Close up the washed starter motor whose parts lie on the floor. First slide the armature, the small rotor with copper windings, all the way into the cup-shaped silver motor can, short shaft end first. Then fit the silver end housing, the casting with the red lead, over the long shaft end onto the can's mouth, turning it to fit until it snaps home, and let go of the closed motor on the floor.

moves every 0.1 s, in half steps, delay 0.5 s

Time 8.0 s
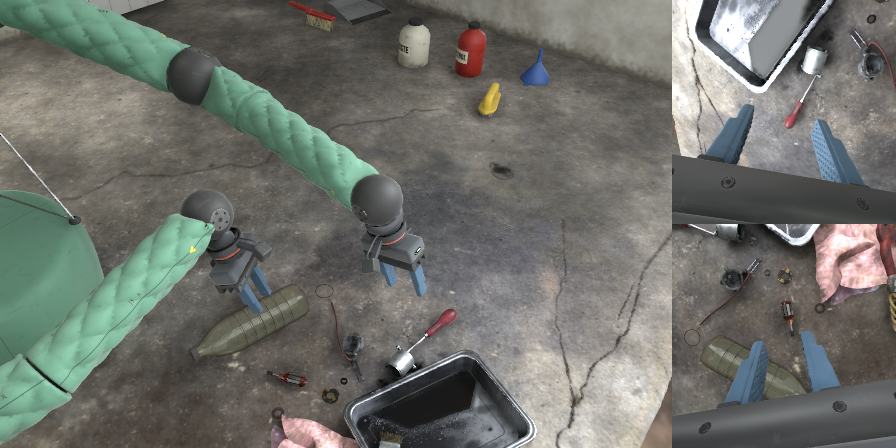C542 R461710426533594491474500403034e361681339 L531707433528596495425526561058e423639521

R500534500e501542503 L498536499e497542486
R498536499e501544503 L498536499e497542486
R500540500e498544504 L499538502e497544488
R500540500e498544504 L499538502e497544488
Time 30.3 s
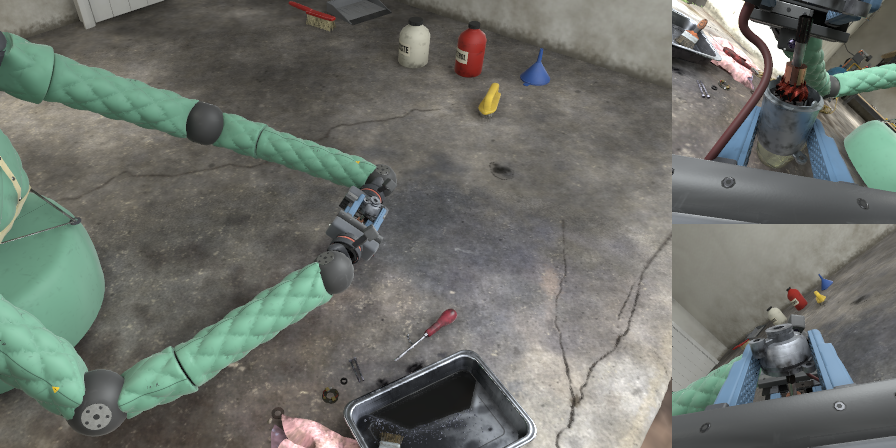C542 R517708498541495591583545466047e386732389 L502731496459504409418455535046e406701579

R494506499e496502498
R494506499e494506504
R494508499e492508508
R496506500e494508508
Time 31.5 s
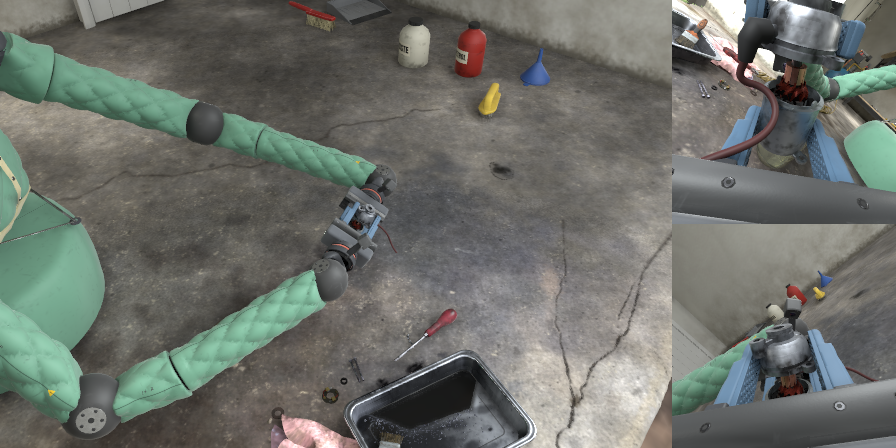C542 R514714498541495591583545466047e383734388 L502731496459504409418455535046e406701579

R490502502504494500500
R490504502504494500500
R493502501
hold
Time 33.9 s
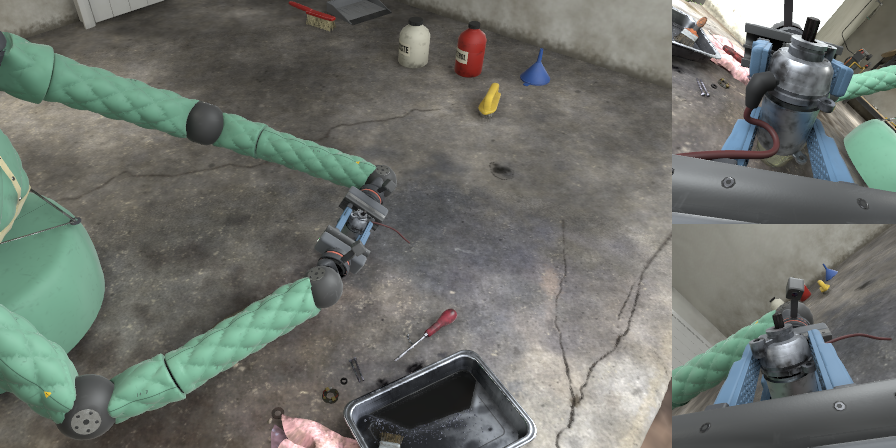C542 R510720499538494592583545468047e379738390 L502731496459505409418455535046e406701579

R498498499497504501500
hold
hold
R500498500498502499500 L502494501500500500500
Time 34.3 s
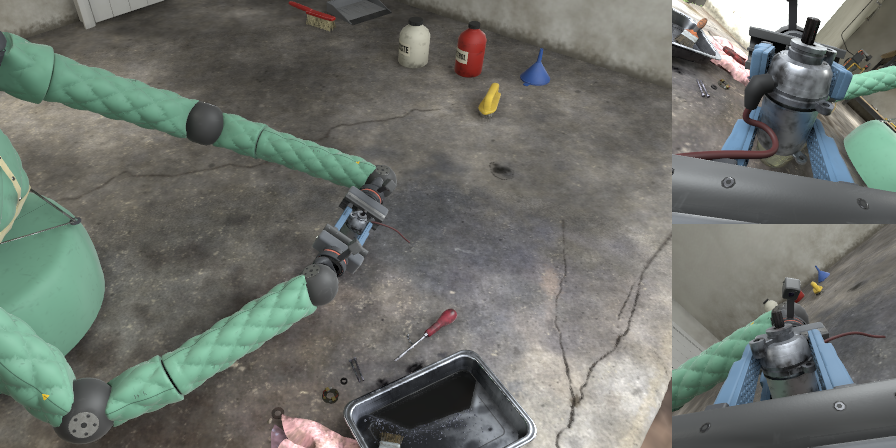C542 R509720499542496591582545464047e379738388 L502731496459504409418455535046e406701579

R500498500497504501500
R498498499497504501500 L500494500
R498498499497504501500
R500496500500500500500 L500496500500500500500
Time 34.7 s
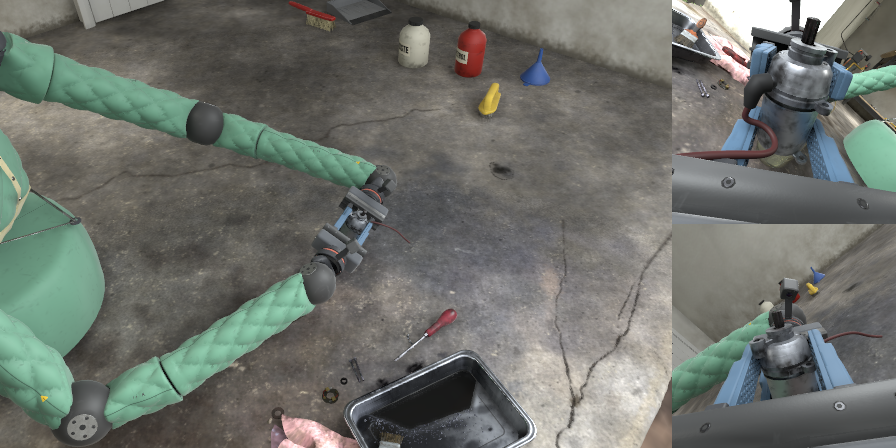C542 R509720499544497590581545462047e379737386 L502731496459504409418455535046e406701579

hold
hold
hold
hold
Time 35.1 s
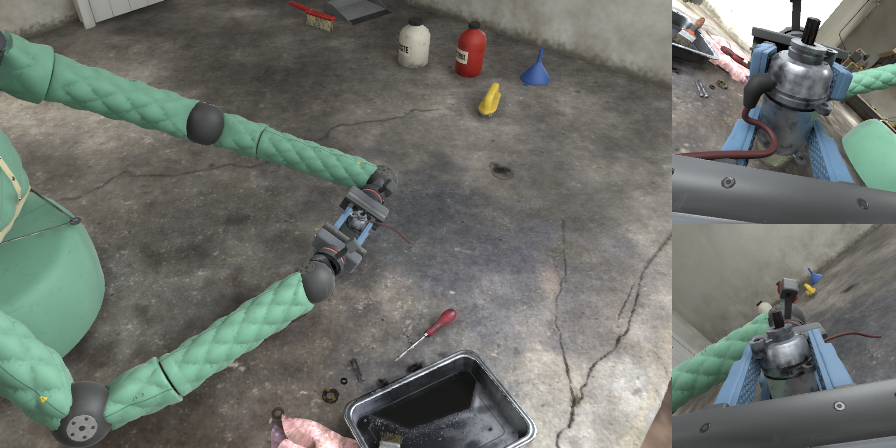C542 R510720499545498589580544460047e379737386 L502731496458504409418455536046e406701578

R496500500503496499500
R494502499504494500500
R493506501
R493508501500498500500 L500492500
R493510501
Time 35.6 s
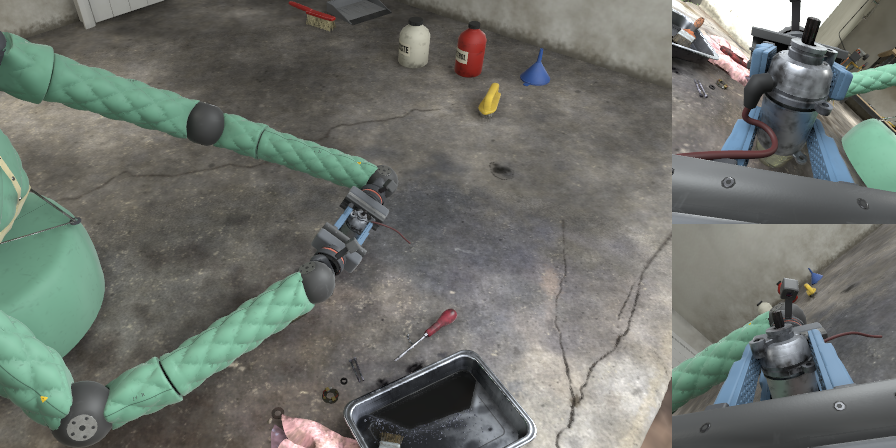C542 R510720499545498589580544460047e379737386 L502731496458504409418455536046e406701578

R493510501
R493510501
hold
hold
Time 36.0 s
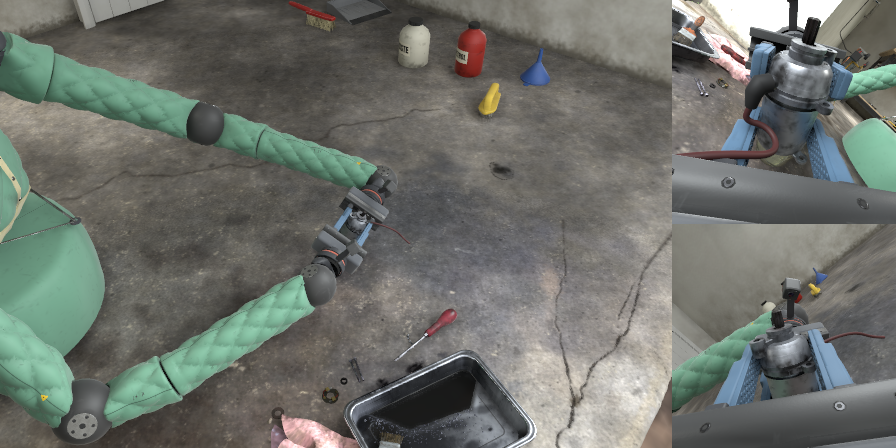C542 R509720499543496590581545463047e378738388 L502731496458504409418455536046e406701578

R497502501
R500496500
R500494500
R500492500
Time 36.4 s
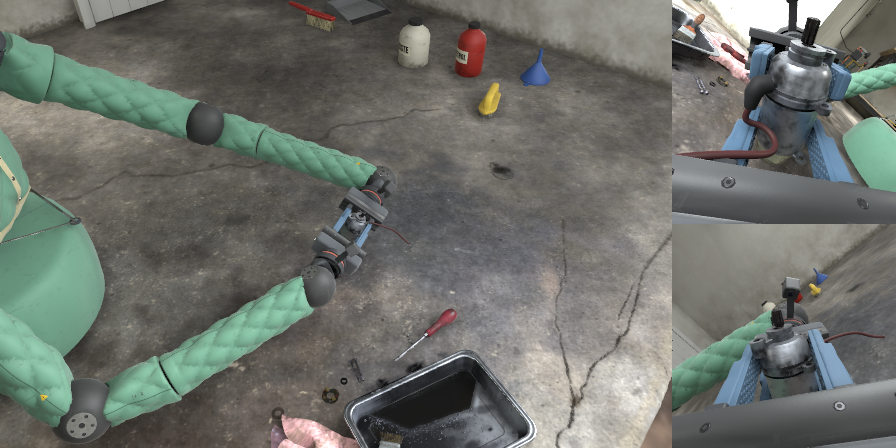C542 R509721499543495590582545463047e377739388 L501732496458505410418455536046e406701578

R500492500
R501492498
hold
hold
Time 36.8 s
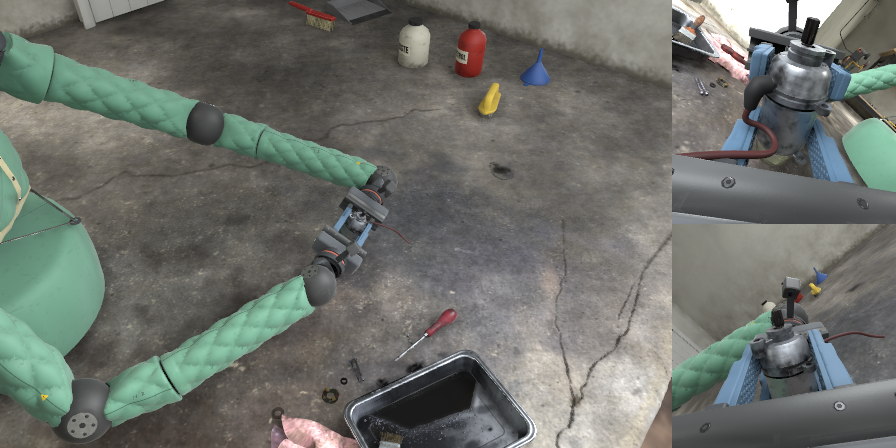C542 R509720499543496590582545463047e378739388 L502731496458504409418455536046e406701578

hold
R500496500500500500525
hold
hold
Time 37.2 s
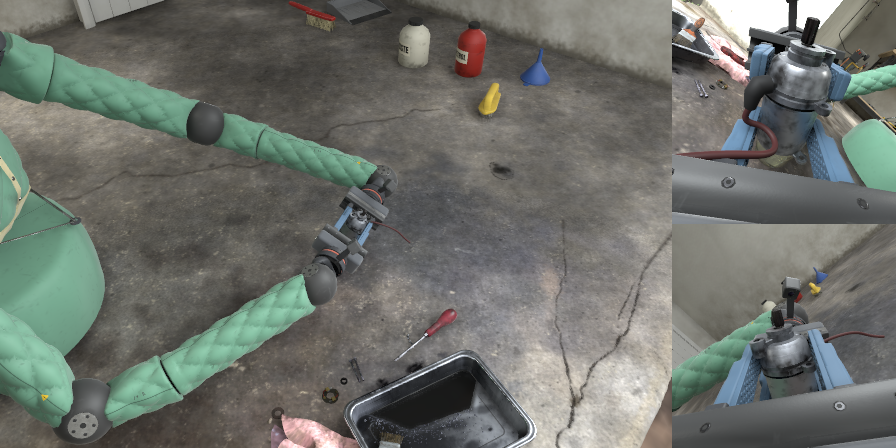C542 R509720499543496590582545463047e378738388 L502731496458504409418455536046e406701578

hold
R503488497
R509476495
R515452491500498500500
R519426486499496497500e538466482
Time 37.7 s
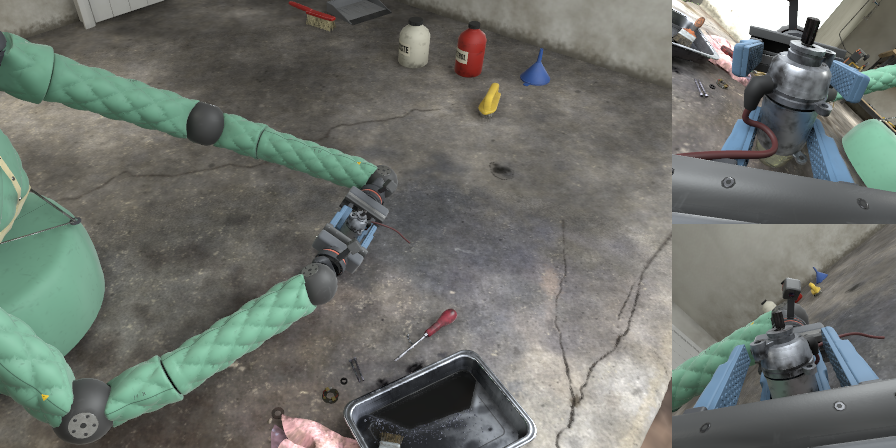C542 R510720499543496590582545463072e378738388 L502731496458504409418455536046e406701578

R519404486496492494500 L500494496502500496500
R512392488493488490500 L502496490505502493500
R504390491490484487500 L504498482511504490500
R500388491490482487500 L505500469519504482500
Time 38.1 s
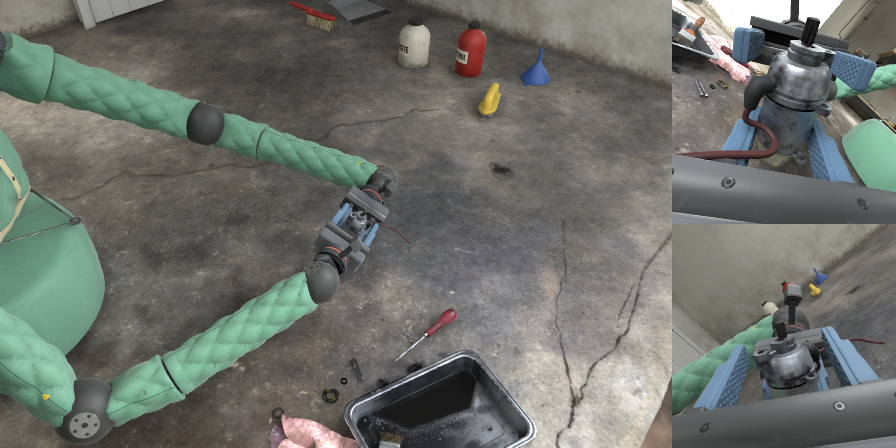C542 R511717499542496590582545463072e380737387 L502731496458504409418455536046e406701578

R498386490490482487500e553440484 L508500462523506477500
R498388490489482486500e553436484 L511500459524508475500
R499384493489482484500e553434493 L511500459525508474500
R498388495490482487500e551436498 L512500462526506474500
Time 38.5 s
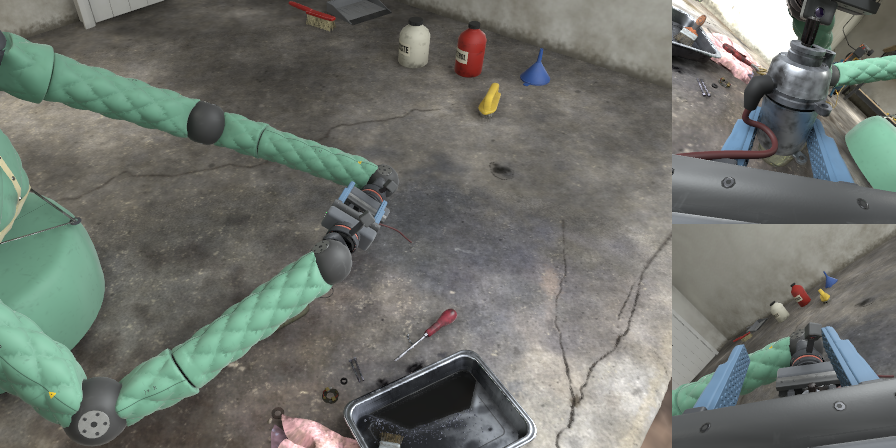C542 R514696496536498593586539468072e389728382 L502731495457508410417456536046e407700578

R498386490490482487500e549434502 L511500459526506474500
R498388490490482487500e550430505 L512500457525508474500
R500392491490482487500 L513498460525508474500
R500394491490482487500 L514500463526506474500
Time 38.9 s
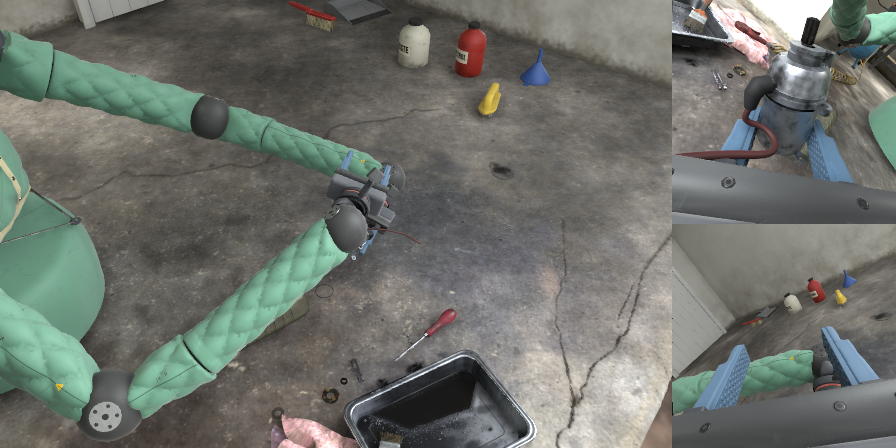C542 R514673494523503597593528477072e401714377 L504733486456530415413465533046e411694575

R497406492490486487500 L514498463526506474500
R497436497493490490500 L512498462524508475500
R499462497 L515498461525508474500
R498484499 L515500461525506474500
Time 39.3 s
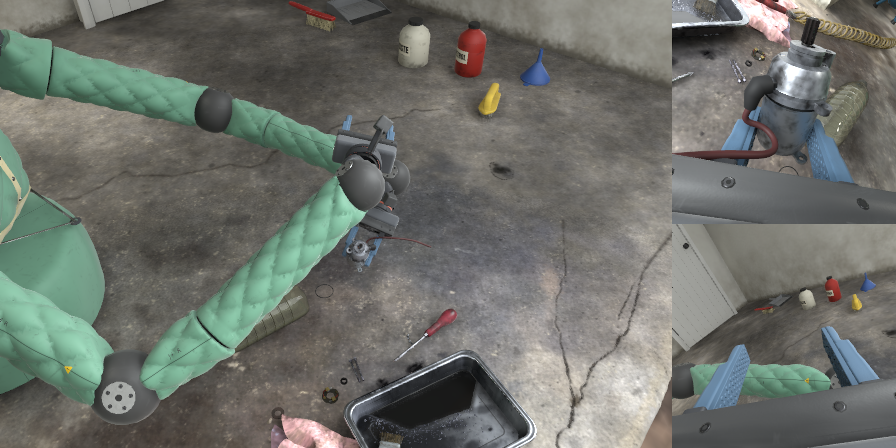C542 R514649492510508599598517488072e412699376 L507734477460554426409476532046e416687573

L516502459525506474500
L516508454526508476500
R500496500 L516514453526508476500
L517516451525506474500
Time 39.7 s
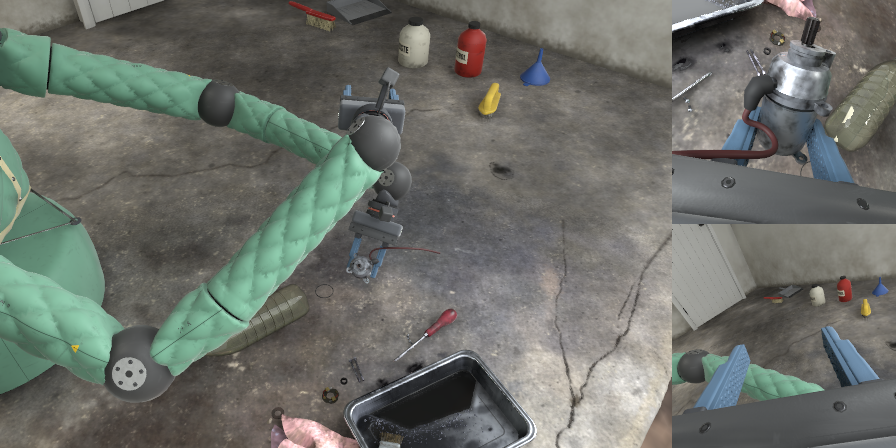C542 R514632491501514599600509497072e420685378 L510735469468574441407487534046e421680568

L517516451525506474500
L519516447524508475500
R497496501 L518516449524508475500
L518518449525508474500
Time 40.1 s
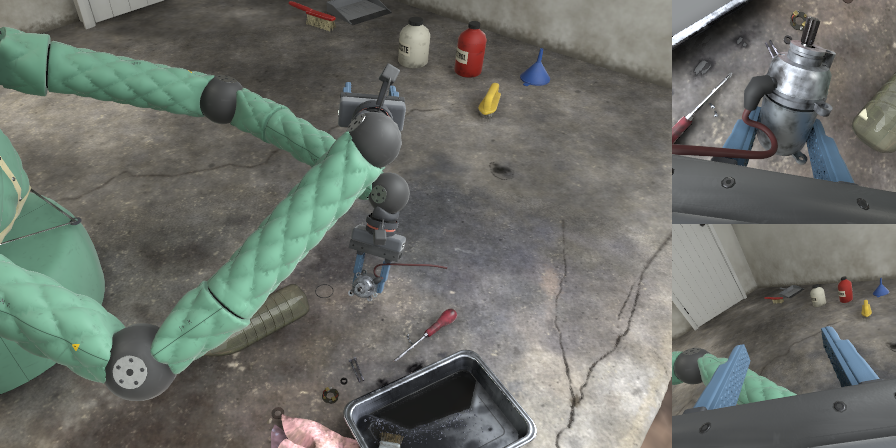C542 R514632491501514599600509497072e420684378 L514738459481589458407498538046e425673561

L519514452524506475500
L518516449524506475500
L516524454520506478500
L513536464516504483500
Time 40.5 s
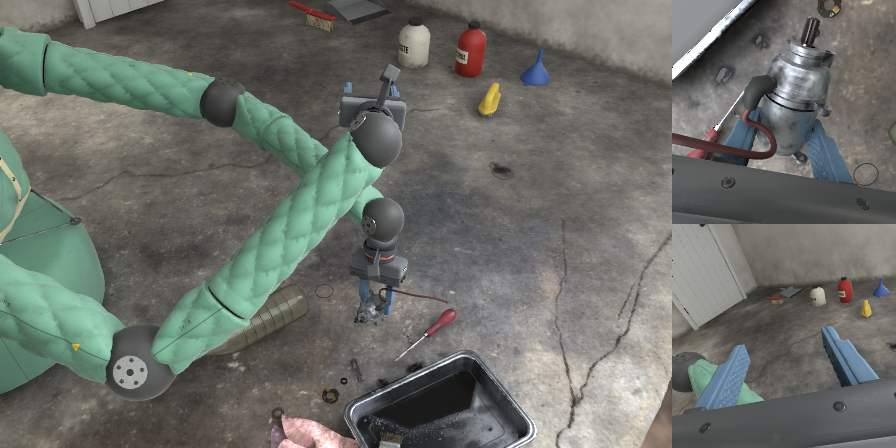C542 R514632491502513599600509497072e420684378 L518743448497597477410508543046e429668549

L509550475511502490500
L504558486
L501558494
L499552497498500499500
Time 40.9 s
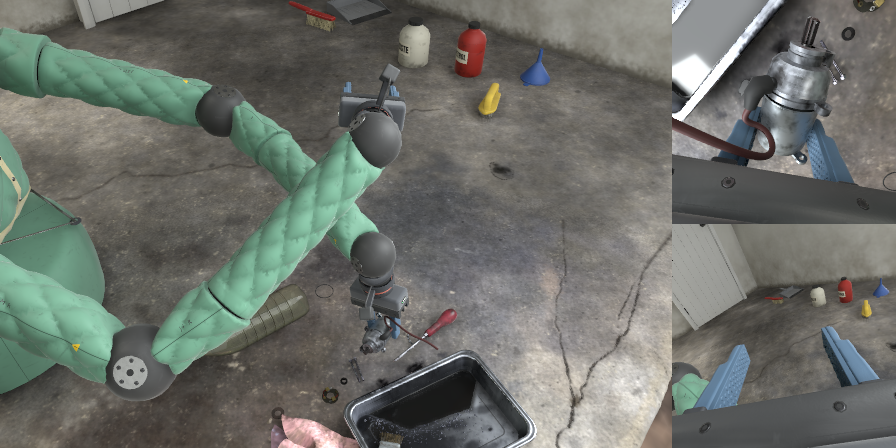C542 R514632491502513599600509497072e420684378 L522748437515599495415516550046e431664533

L499536497
L498524499
L498510499
hold
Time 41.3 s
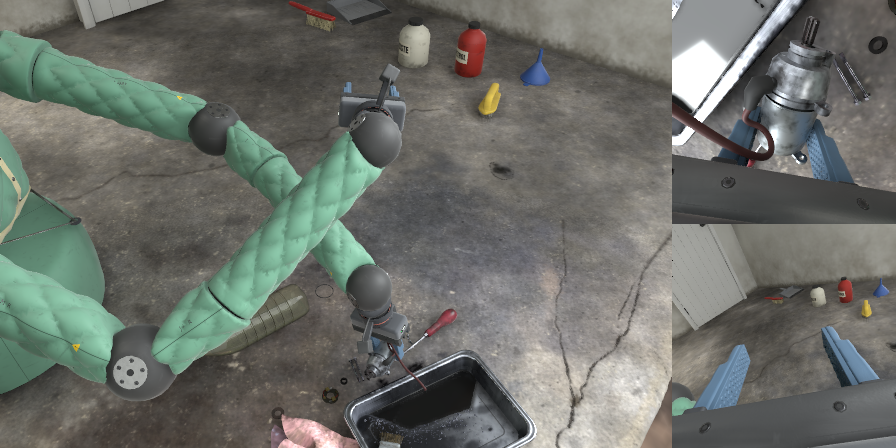C542 R514632491502513599600509497072e420684378 L524760433521598501417517552046e429668519

hold
L500494500
hold
hold
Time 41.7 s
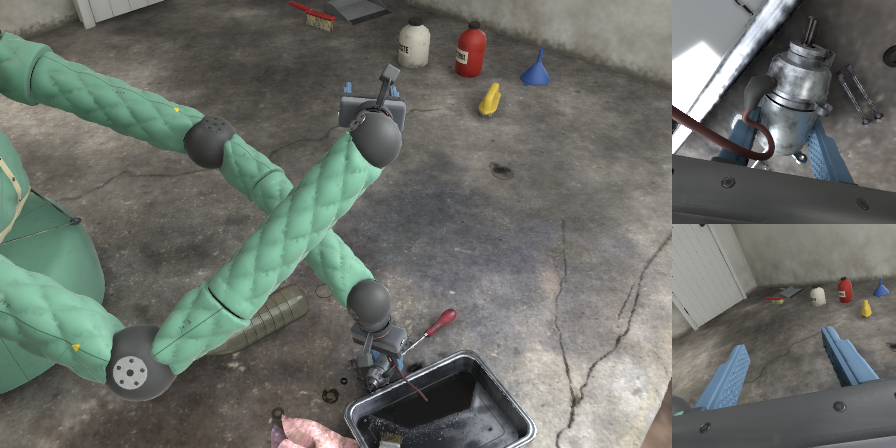C542 R514632491502513599600509497072e420684378 L524769432521598501417518552046e426673514

hold
hold
L497492501
R498496504
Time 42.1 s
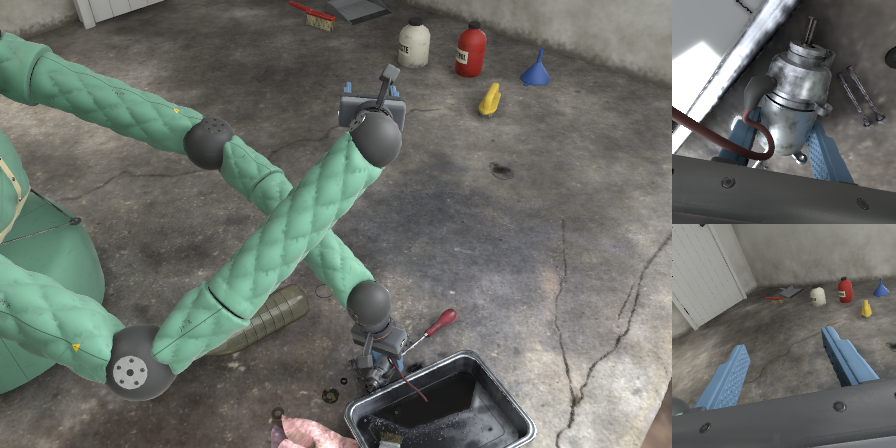C542 R514632491502513599600509497072e420684378 L525769432521598501417518552046e426674514

L499492502
hold
hold
hold
L497498501
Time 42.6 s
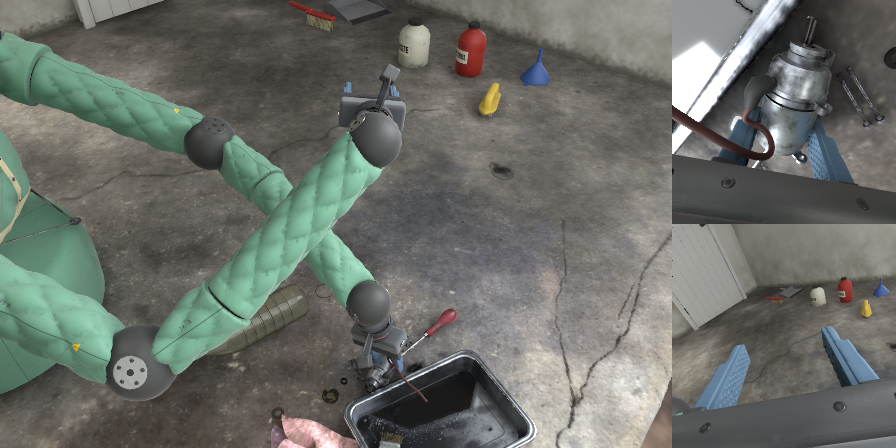C542 R514632491502513599600509497072e420684378 L524769432521598501417518552046e426674514

L497502501
L498506499
L500504500
L497494501
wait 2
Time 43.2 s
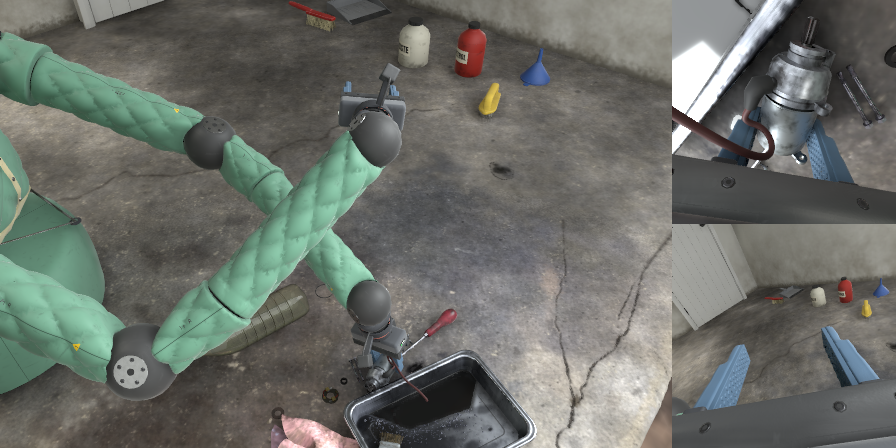C542 R514631491502513599600509497072e421684378 L524769432521598501417518552046e426674514

hold
hold
hold
L500496500500500500513
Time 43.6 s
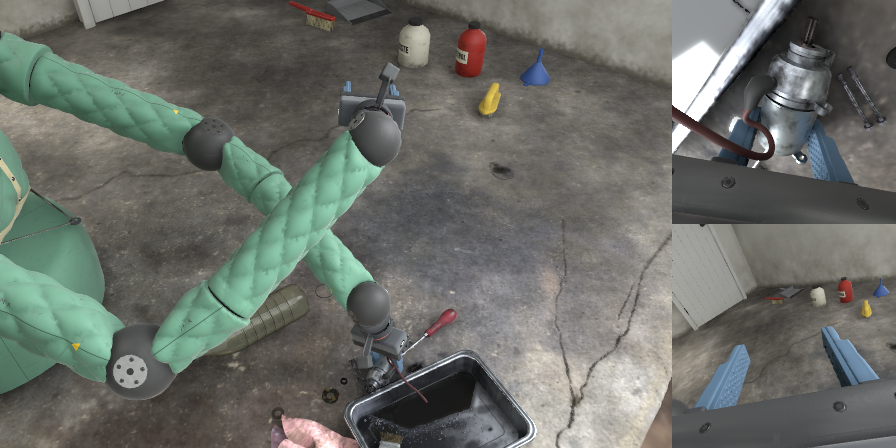C542 R514631491502513599600509497072e421684378 L524770432522598501417518552046e426674514

hold
hold
hold
L497490501
L495478502
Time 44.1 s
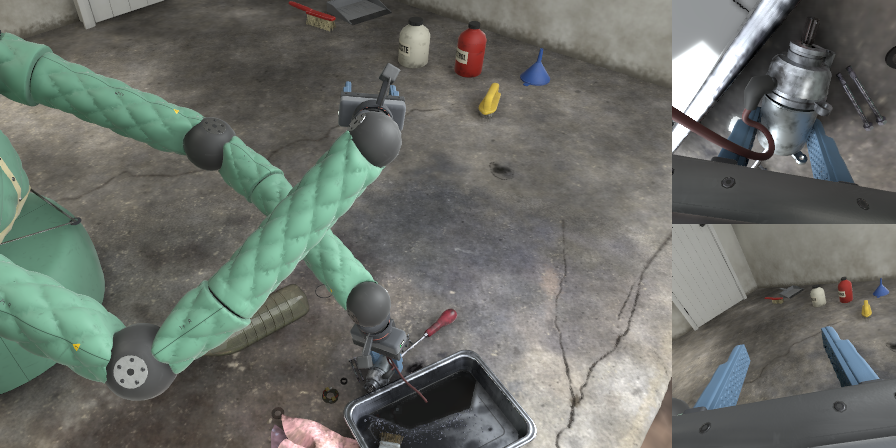C542 R514631491502513599600509497072e421684378 L524770432521598501417518552046e426674514

L492458503
L488438501
L484426511
L479426528
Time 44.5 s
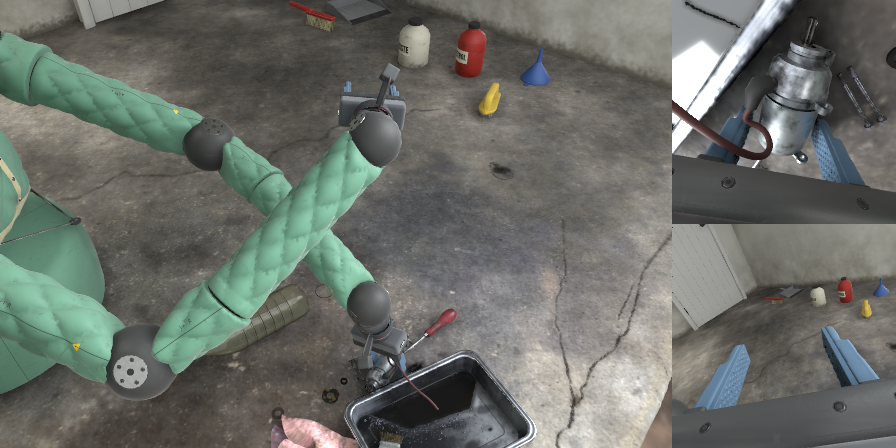C542 R514631491502513599600509497072e421684378 L524770432521598501417518552059e426674513

L476432551
L471444570
L471452586
L470458587
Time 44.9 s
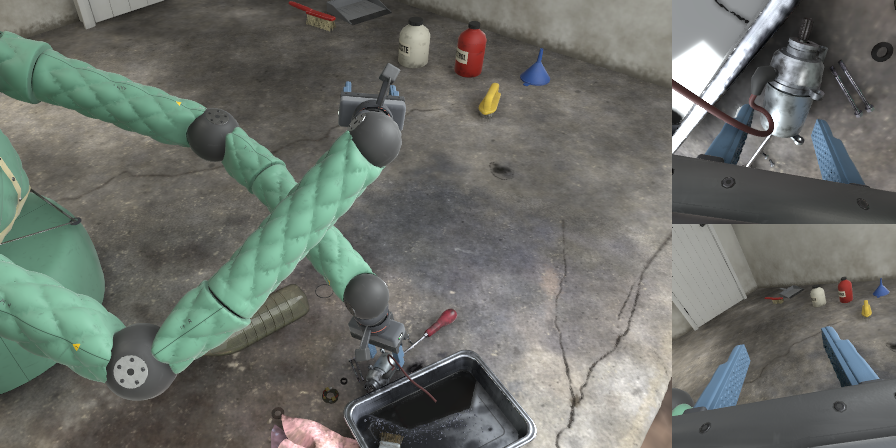C542 R514631491502513599600509497072e421684378 L523762432522598501417518552059e428670519

L474462578
L480472557
L487484534
L495492515
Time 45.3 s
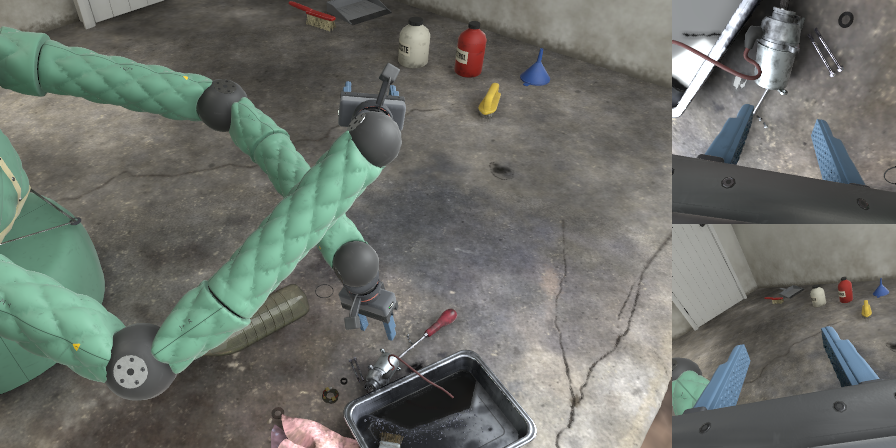C542 R514631491502514599600509497072e421684378 L518748442522598501417518552059e431661538

hold
R498496499 L499496502
hold
hold
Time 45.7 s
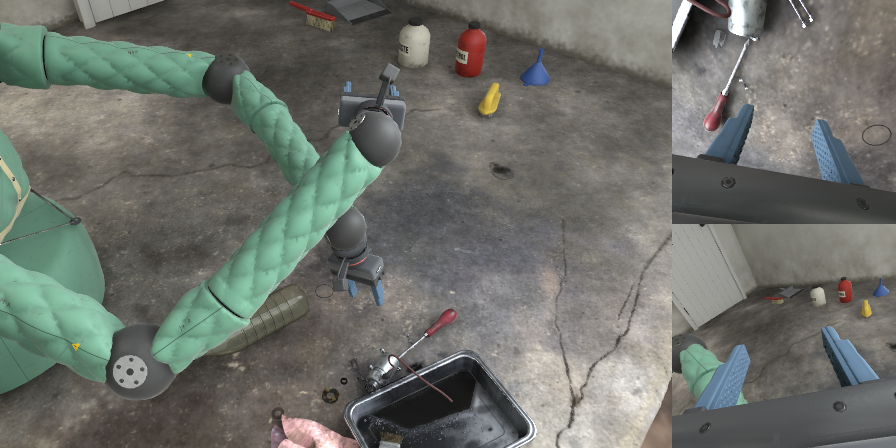C542 R514631491502514599600509497072e420684378 L513741458522598501417518552059e430657558

R499498502
L500496500
hold
hold
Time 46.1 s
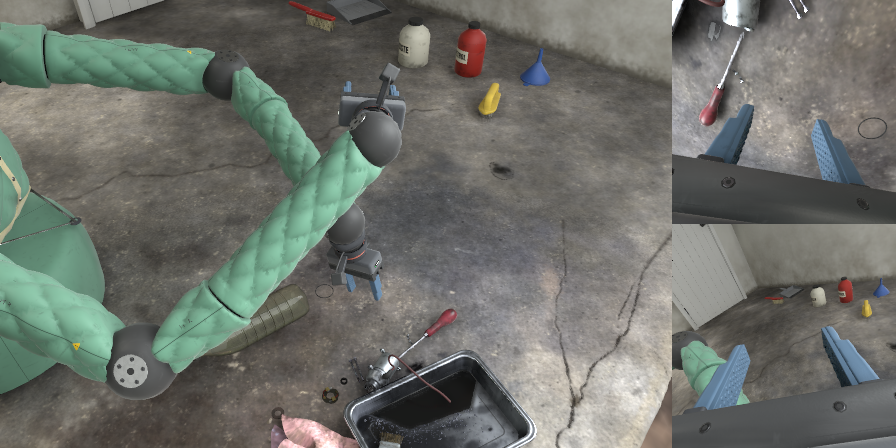C542 R514631491501513599600509497072e421684378 L512740460521598501417518552059e430656560

hold
hold
hold
hold
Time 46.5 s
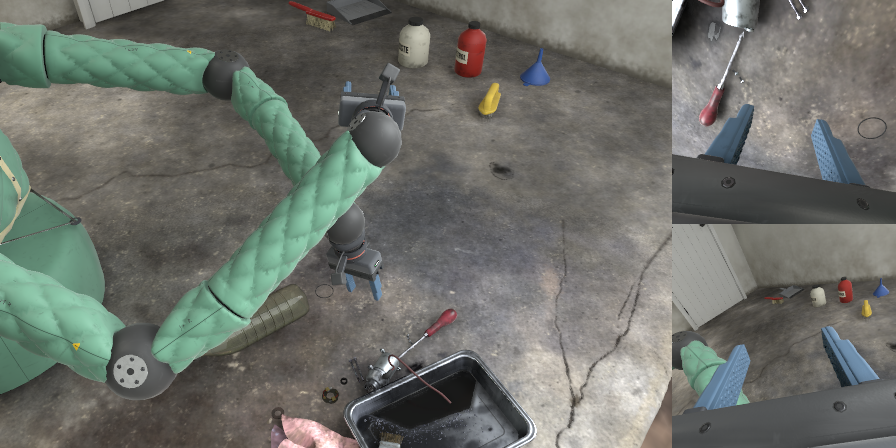C542 R514632491502513599600509497072e420684378 L512740460521598501417518552059e430656560

hold
hold
hold
hold
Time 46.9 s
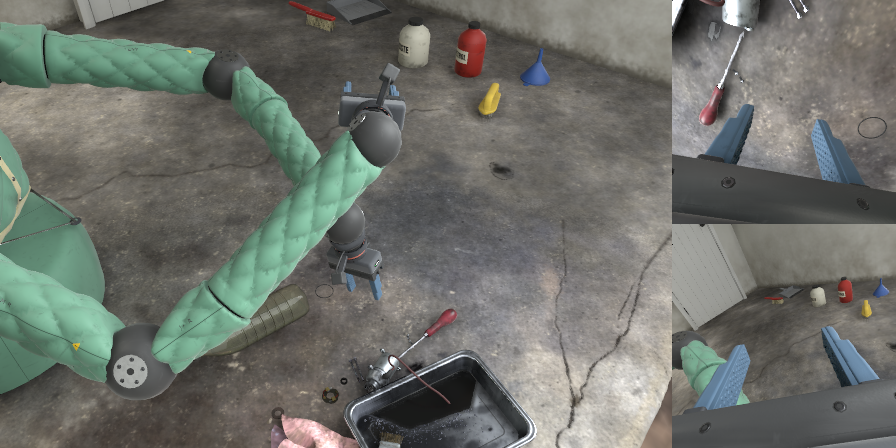C542 R514632491502513599600509497072e420684378 L512740460521598501417518552059e430656560

hold
hold
hold
hold
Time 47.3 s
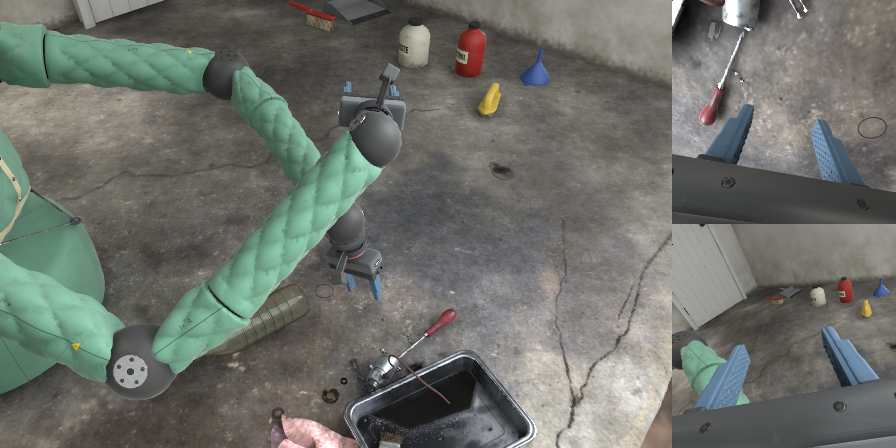C542 R514632491502513599600509497072e420684378 L512740460521598501417518552059e430656560

hold
hold
hold
hold
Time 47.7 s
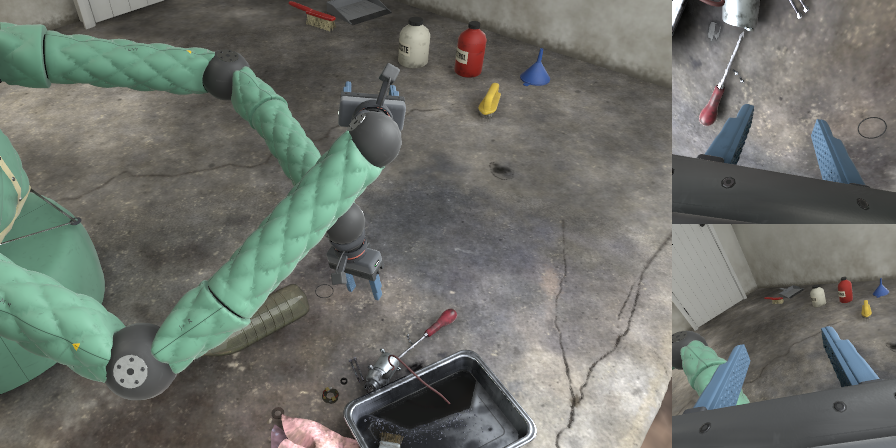C542 R514632491502514599600509497072e420684378 L512740460521598501417518552059e430656560

done
